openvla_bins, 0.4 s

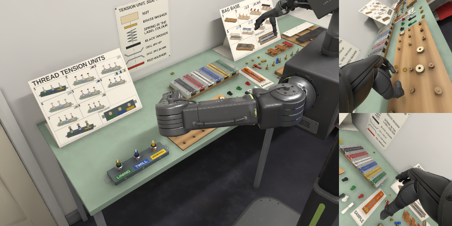R 446 -381 1395, 4 76 65, -72 -43 54, 81, tips 13 -10 103, 18 89 104, 3 90 105, -11 90 102, -24 88 86. L 69 24 1319, 6 76 65, -33 63 -70, 13, tips 15 -21 90, 15 -58 92, 5 -37 62, -8 -34 56, -18 -33 50. Base. Camera 933, -4 -76 -65

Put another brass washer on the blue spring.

128 128 128 128 128 128 255 128 128 128 128 128 128 128 128 128 128 128 128 128 128 128 141 124 141 128 134 134 42 128 128 128 128 128 128 128 128 128 128 128 128 128 128 128 128 128 128
